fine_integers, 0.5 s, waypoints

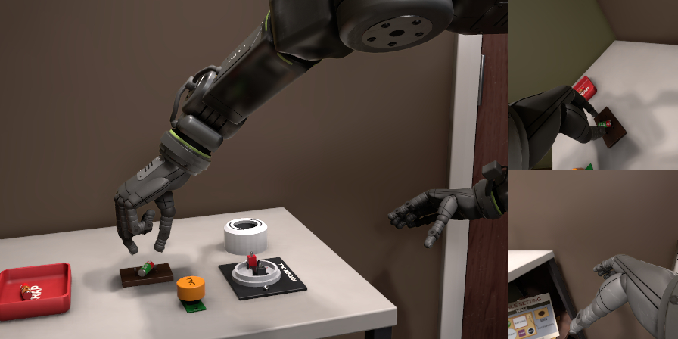R 382 -65 828, 60 53 -60, 73 -68 12, 81, tips 13 -10 103, 18 89 104, 3 90 105, -11 90 102, -24 88 86. L 632 325 906, 0 0 -100, -80 -60 0, 10, tips 13 -24 105, 13 -55 106, 6 -36 62, -8 -34 55, -18 -33 50. Base. Camera 174 963 1207, 42 -87 -26, -90 -43 -2
38195,-6518,82841,-23571,-11058,-12430,8060,1254,-1036,10329,1775,8900,10427,330,8963,10528,-1055,8991,10217,-2365,8786,8575,63179,32459,90592,28052,-14057,-38,962,1270,-2358,10466,1304,-5526,10559,566,-3635,6209,-837,-3416,5510,-1775,-3323,4972,0,0,0

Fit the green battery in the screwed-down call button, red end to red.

38201,-6530,82830,-23559,-11052,-12445,8060,1252,-1034,10330,1776,8898,10428,330,8961,10529,-1056,8989,10218,-2365,8784,8576,63360,32451,88793,27892,-14119,-159,1211,1270,-2159,10466,1304,-5626,10559,561,-3553,6171,-839,-3414,5517,-1838,-3334,4933,0,-6,-5
